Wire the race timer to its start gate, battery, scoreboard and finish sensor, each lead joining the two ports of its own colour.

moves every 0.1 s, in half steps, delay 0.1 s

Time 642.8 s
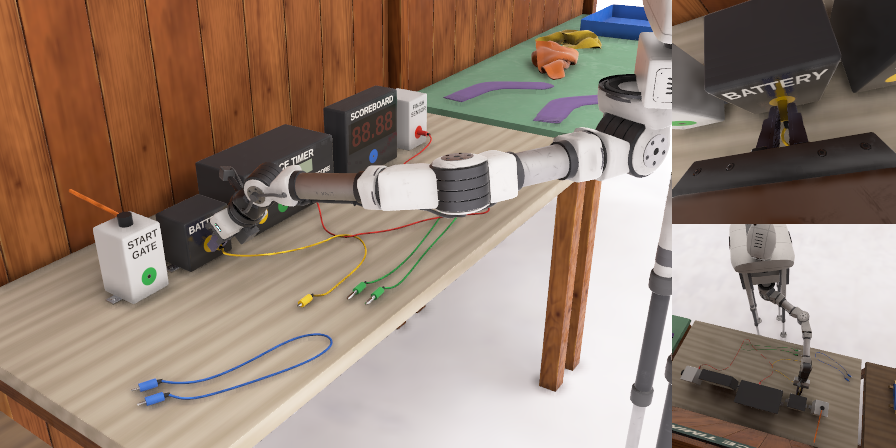C526 R433684602447574542562500578012e546627542

R499500504502500500518
hold
hold
hold
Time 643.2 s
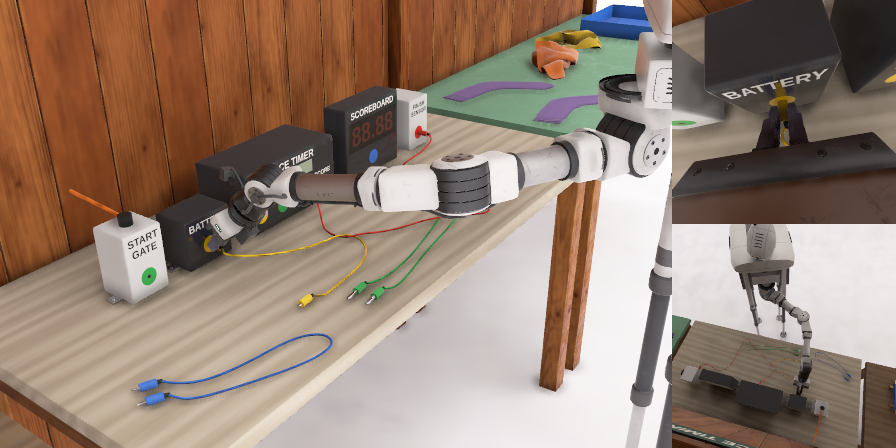C526 R433684602447573543562500578021e546627542

R500502502
hold
hold
hold
R508488491500494500500
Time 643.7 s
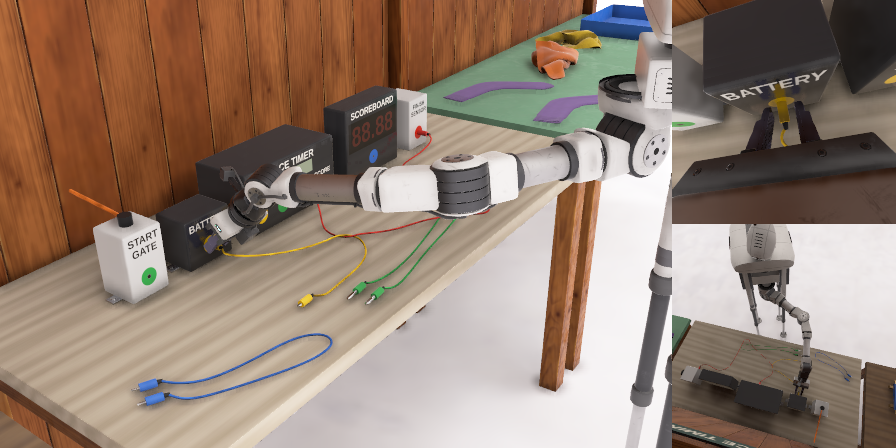C526 R433684602447573543562499578030e546628542

R520474482500484500500
R539460469500470502500
R557460461500456500500
R563474460500450498500e538390473
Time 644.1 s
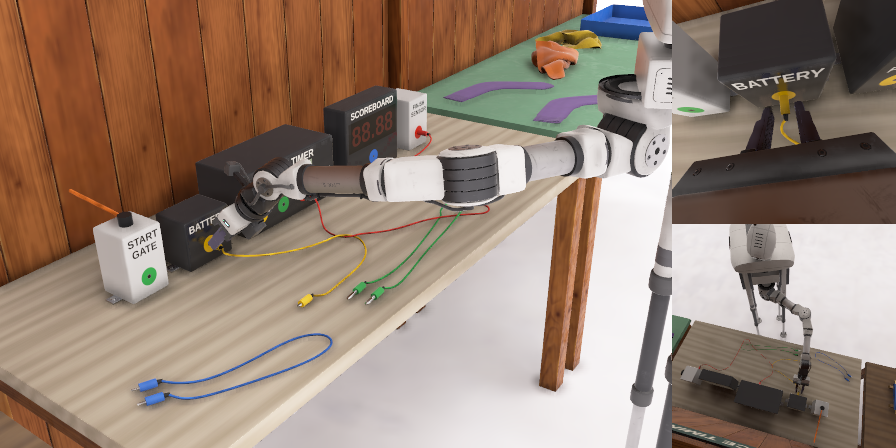C526 R438679598440573534550500587030e552612535

R561492464500450498500e531434480
R558504467500448498500e524480474
R565504464502440498500e519490477
R576502457502428498500e515482489
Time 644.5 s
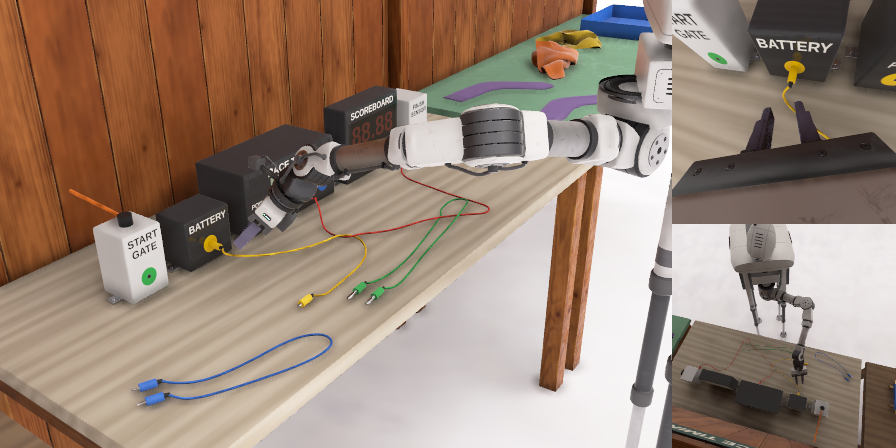C526 R451677590433573511516500599030e557603530

R585504454500422500500
R587506453500420500500
R587506453500420500500e492500511
R587508453500420500500e486522507
